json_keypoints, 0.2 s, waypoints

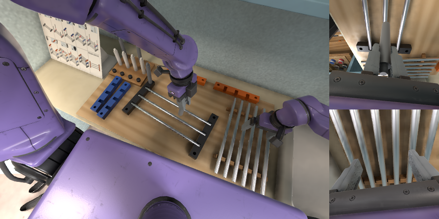R 399 -301 84, 0 0 -100, 0 100 0, 94. L 360 31 197, -9 -23 -97, 93 -38 0, 21. Base. Head 20 64. Camera 108 21 635, 41 15 -90, 34 -94 0
{"right": {"points": [399.2, -300.6, 204.1, 399.1, -357.6, 84.1, 399.3, -243.6, 84.2]}, "left": {"points": [370.7, 58.9, 312.8, 378.6, 23.3, 196.6, 340.8, 38.8, 196.5]}, "base": [0.0, 0.0, 0.000], "head": [0.349, 1.115]}

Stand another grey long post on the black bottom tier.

{"right": {"points": [399.3, -300.4, 204.0, 399.4, -357.4, 84.0, 399.6, -243.4, 84.1]}, "left": {"points": [317.5, 11.1, 321.0, 311.5, -20.5, 204.9, 293.9, -11.0, 205.0]}, "base": [0.1, 0.0, 0.000]}
